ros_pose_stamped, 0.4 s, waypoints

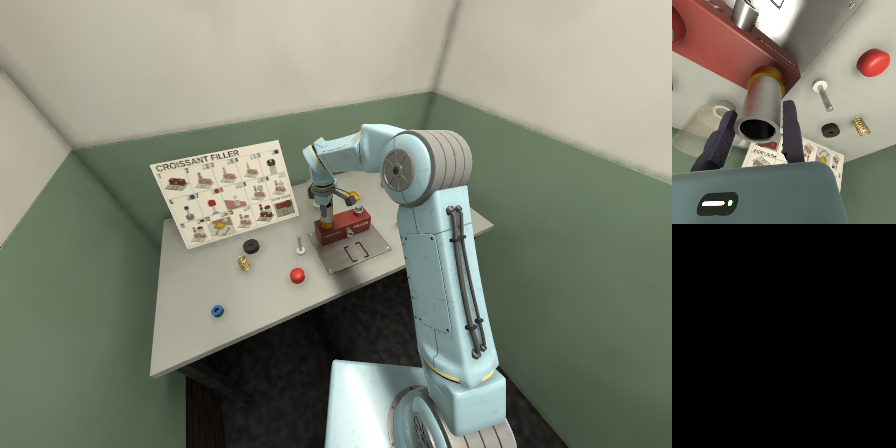R 556 274 155, 0 0 -100, -98 21 0, 53. Base. Head 5 45. Camera 21 191 646, 70 6 -71, 8 -100 0
pose: {position: {x: 0.5558, y: 0.2738, z: 0.1545}, orientation: {x: -0.629, y: 0.777, z: -0.003, w: 0.000}}
gripper: {position: 0.0530}
base: {forward: 0.0000, left: 0.0000, turn_left: 0.000}
head: {pan: 0.084, tilt: 0.789}

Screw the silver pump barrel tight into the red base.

pose: {position: {x: 0.5603, y: 0.2552, z: 0.1541}, orientation: {x: -0.894, y: 0.449, z: -0.002, w: -0.002}}
head: {pan: 0.083, tilt: 0.789}
